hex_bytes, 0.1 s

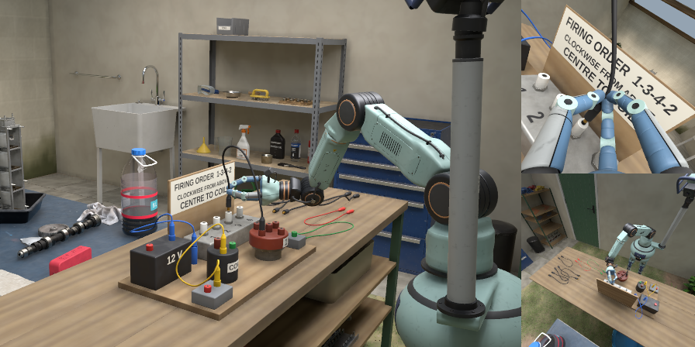R -74 469 1695, -100 3 1, 0 -9 100, 0, tips 0 -14 147, 6 1 149, -4 1 148. Base. Camera 1491, 1 24 97, 100 -3 0

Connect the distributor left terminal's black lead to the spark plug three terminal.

7FC806801800800800956800800800800800800800800800800800800
